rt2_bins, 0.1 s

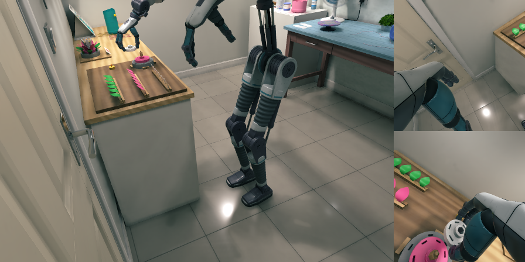R 510 -608 939, 1 0 -100, 100 0 1, 62, tips 21 14 153, 34 97 154, 9 96 154. L 419 350 1148, -30 0 -96, -96 0 30, 119, tips 22 14 152, 30 -130 154, 6 -130 154. Base. Camera 780 1089 1398, -30 -77 -56, -91 41 -7

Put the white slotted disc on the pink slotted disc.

0 123 131 128 128 128 129 154 128 128 128 128 128 128 128 128 128 128 128 128 128 128 128 0 128 128 128 128 128 128 128 128 128 128 128 128
